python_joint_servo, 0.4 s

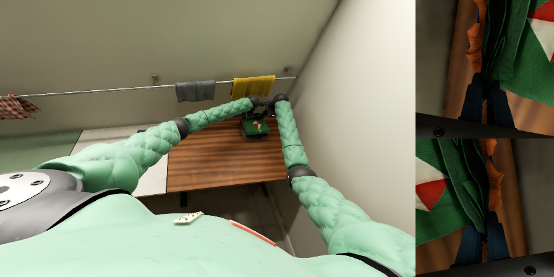R joints 39 10 -16 62 28 -79 -102, 999 -218 131, 29 22 -93, 88 32 35, 8. L joints 53 6 -65 61 31 -74 -20, 951 -85 131, 36 2 -93, -88 -32 -35, 7. Torso joints 926. Base. Camera 140 15 895, 57 14 -81, 24 -97 0
right.servo_j([0.676, 0.183, -0.287, 1.086, 0.489, -1.370, -1.779])
right.gripper.move(0.008)
left.servo_j([0.924, 0.102, -1.140, 1.070, 0.545, -1.293, -0.355])
left.gripper.move(0.007)
torso.move(0.926)
base.move(0.000, 0.000, 0.000)

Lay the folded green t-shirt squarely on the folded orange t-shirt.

right.servo_j([0.700, 0.174, -0.297, 1.035, 0.486, -1.382, -1.781])
right.gripper.move(0.006)
left.servo_j([0.924, 0.089, -1.126, 1.030, 0.574, -1.286, -0.375])
left.gripper.move(0.005)
